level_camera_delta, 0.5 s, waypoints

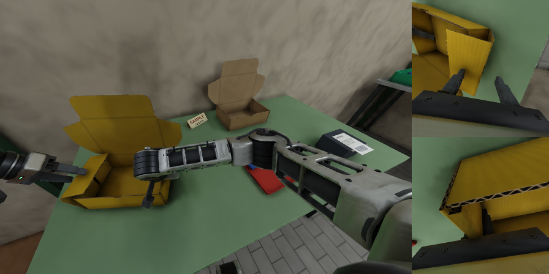R -141 449 291, -2 90 44, -100 0 -5, 9. L -431 392 255, 45 83 34, -87 49 -5, 68. Base. Head -12 41. Camera 1253, 0 66 75, 100 0 0

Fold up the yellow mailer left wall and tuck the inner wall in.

R500503502503500500491 L553493500512494522501 B500500500 E499500
